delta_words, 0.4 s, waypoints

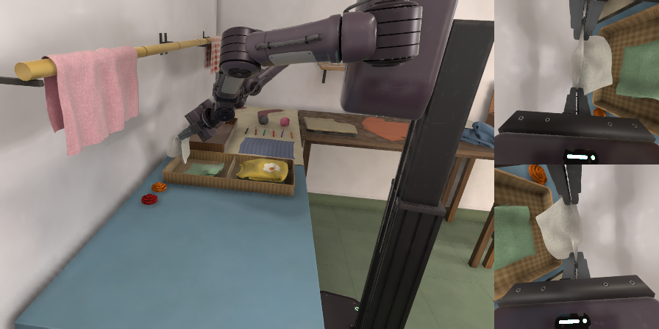R -196 381 1202, -80 59 -7, -60 -80 10, 4. L -213 381 1094, -74 59 31, 60 80 -10, 2. Base. Camera 547, 2 40 91, 100 -6 0

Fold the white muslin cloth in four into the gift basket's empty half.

R left 1 down 28 tipaway 0 open 1 L left 1 down 28 tipaway 0 close 2 B500500500
